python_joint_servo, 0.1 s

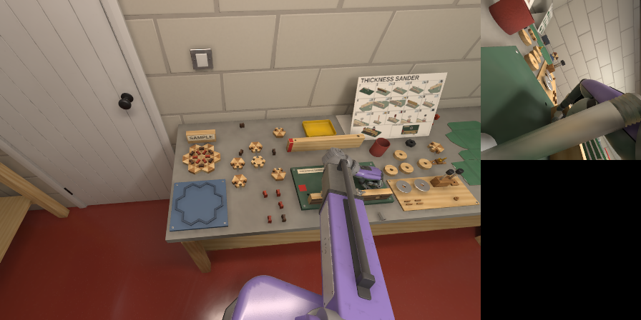R joints -3 71 133 -69 -85 81, 634 -164 46, -26 -55 -80, 38 -82 44, 0, tips 15 35 121, 16 62 122, 7 32 74, -8 28 68, -17 31 59. Torso joints 699. Base. Camera 26 196 831, 57 20 -80, 33 -94 0
arm.servo_j([-0.056, 1.245, 0.133, -1.199, -1.479, 1.422])
arm.gripper.move(0.000)
arm.move_thumb(0.015, 0.035, 0.121)
arm.move_index(0.016, 0.062, 0.122)
arm.move_middle(0.007, 0.032, 0.074)
arm.move_ring(-0.008, 0.028, 0.068)
arm.move_little(-0.017, 0.031, 0.059)
torso.move(0.699)
base.move(0.000, 0.000, 0.000)

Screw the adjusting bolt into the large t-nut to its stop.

arm.servo_j([-0.057, 1.245, 0.133, -1.198, -1.480, 1.421])
arm.move_thumb(0.016, 0.039, 0.120)
arm.move_index(0.017, 0.057, 0.121)
arm.move_middle(0.007, 0.033, 0.073)
arm.move_ring(-0.008, 0.029, 0.066)
arm.move_little(-0.016, 0.031, 0.059)
